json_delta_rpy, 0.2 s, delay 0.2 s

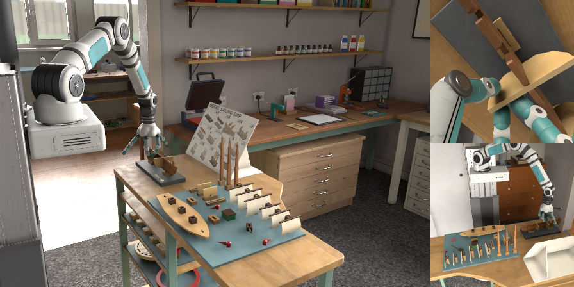R 455 449 90, 0 -1 -100, 10 -99 1, 17, tips 0 -17 146, 109 -35 133, 10 13 146, -10 13 147, -109 -35 132. Base. Camera -27 -1207 703, 42 85 -31, 90 -44 2

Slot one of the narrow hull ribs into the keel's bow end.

{"arm": {"position": {"x": 2.7, "y": -24.5, "z": 10.6}, "rotation": {"roll": 0.0, "pitch": 0.0, "yaw": 11.1}}}
